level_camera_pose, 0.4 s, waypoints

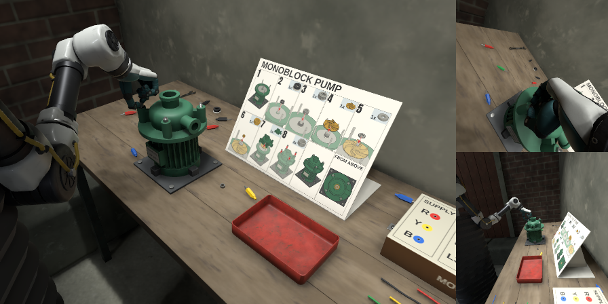R -234 399 798, 8 100 -1, 36 -2 93, 2, tips 18 34 106, 19 58 107, 7 44 70, -9 40 63, -21 39 56. Base. Camera 592, -1 57 82, 100 1 0
R442600449508600499536498593002t500500500i500500500m500500500r500500500l500500500 B500500500

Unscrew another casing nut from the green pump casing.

R442600450509600499450505587000t501509496i501491496m500500495r500500496l500501497
